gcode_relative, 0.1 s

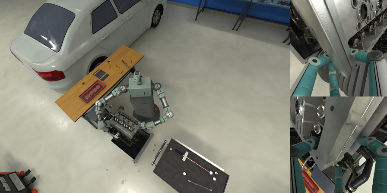R 374 -447 897, -48 20 -85, 65 -58 -50, 96, tips 0 -56 147, 49 28 147, -49 28 147. L 419 -50 866, -27 -63 -73, -39 -62 68, 24, tips 0 23 143, 0 -14 143, -6 -21 139. Base. Camera 906 166 2515, -49 -7 -87, 0 100 -9

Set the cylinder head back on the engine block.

T1 G91 G1 X0.3 Y1.8 Z-2.2 A0.7 B-1.2 C0.3 S96.9
T2 G91 G1 X0.0 Y0.0 Z0.0 A0.0 B0.0 C0.0 S8.7
